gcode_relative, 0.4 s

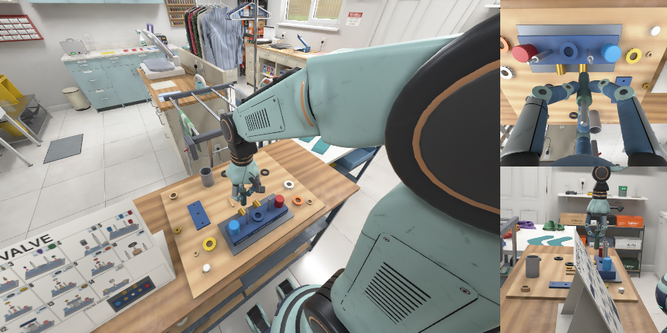R 337 0 186, 0 1 -100, 51 86 1, 16, tips 0 -16 146, 15 8 146, -13 7 146. Base. Camera 43 165 634, 60 -39 -69, -55 -84 0

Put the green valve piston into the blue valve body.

G91 G1 X-37.6 Y-29.5 Z-36.4 A0.0 B0.0 C0.0 S0.8
